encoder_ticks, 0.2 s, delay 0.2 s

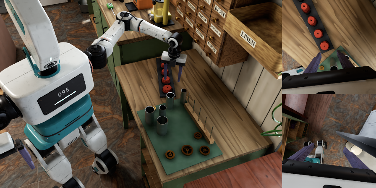R joints -2 123 35 117 -45 99 -125, 299 -310 397, -1 0 -100, -22 -97 0, 128. L joints 84 116 -89 105 -89 85 -73, 221 609 144, 0 0 -100, 88 48 0, 67. Torso joints 312. Base. Camera 852 -265 1128, -49 48 -72, 71 70 -2
2029,3449,2441,3378,1532,3176,621,128,3002,3369,1033,3238,1038,3009,1220,67,312,0,0,2048

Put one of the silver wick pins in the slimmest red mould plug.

2029,3448,2440,3379,1531,3175,621,128,3012,3231,1083,3161,1039,3072,1090,67,313,0,0,2048
